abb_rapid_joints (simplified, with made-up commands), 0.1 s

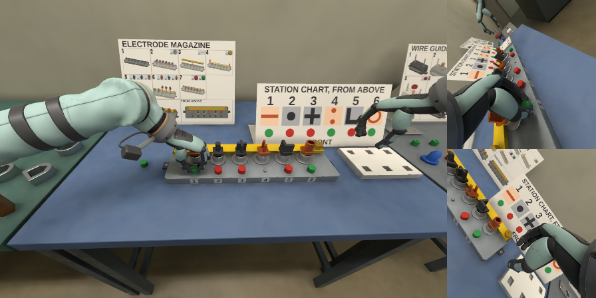R joints 130 106 -88 110 120 -78 44, 563 -351 138, 0 0 -100, 98 21 0, 31, tips 12 17 105, 18 61 105, 4 61 105. L joints 107 60 -67 98 129 -71 0, 571 48 44, 0 0 -100, -18 98 0, 13, tips 13 -24 104, 18 -50 105, 4 -51 105. Torso joints 74. Base. Head -3 18. Camera 292 -6 344, 76 -5 -65, -5 -100 2
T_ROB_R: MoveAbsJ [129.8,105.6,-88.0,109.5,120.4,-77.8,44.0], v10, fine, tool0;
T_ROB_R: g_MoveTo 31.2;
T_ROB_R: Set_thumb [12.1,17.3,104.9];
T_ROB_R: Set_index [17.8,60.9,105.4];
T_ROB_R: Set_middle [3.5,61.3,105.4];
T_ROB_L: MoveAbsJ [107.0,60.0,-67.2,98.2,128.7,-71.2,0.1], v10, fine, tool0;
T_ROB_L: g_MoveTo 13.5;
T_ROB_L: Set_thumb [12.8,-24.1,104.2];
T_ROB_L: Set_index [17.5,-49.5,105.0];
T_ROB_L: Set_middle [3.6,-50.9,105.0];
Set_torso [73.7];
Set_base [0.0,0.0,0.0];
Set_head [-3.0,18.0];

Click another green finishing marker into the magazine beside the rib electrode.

T_ROB_R: MoveAbsJ [129.9,105.6,-87.9,109.4,120.5,-78.0,44.0], v10, fine, tool0;
T_ROB_R: g_MoveTo 31.4;
T_ROB_R: Set_index [17.3,61.4,105.6];
T_ROB_R: Set_middle [3.2,61.5,105.7];
T_ROB_L: MoveAbsJ [107.2,60.0,-67.7,98.1,128.6,-70.7,-0.3], v30, fine, tool0;
T_ROB_L: g_MoveTo 0.1;
T_ROB_L: Set_thumb [12.7,-26.1,104.2];
T_ROB_L: Set_index [17.5,-48.5,105.0];
T_ROB_L: Set_middle [3.6,-49.8,105.0];
Set_base [0.0,0.1,0.0];
